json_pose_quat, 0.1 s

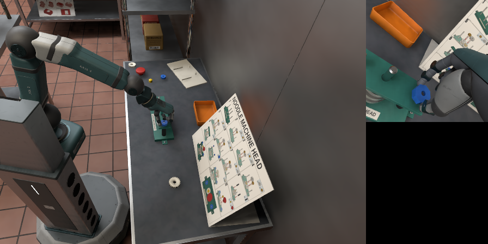R 160 -477 104, 0 0 -100, 18 -98 0, 8, tips 2 31 124, 25 63 125, 6 45 70. Base. Camera -544 -612 883, 68 5 -73, 15 -99 7
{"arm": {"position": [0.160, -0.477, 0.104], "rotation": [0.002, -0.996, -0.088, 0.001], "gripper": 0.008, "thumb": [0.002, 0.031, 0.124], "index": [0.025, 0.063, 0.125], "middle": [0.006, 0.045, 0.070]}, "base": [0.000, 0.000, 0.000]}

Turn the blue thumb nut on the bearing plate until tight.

{"arm": {"position": [0.159, -0.477, 0.105], "rotation": [0.002, -0.996, -0.087, 0.000], "gripper": 0.000, "thumb": [0.017, 0.039, 0.122], "index": [0.018, 0.054, 0.122], "middle": [0.006, 0.045, 0.069]}}
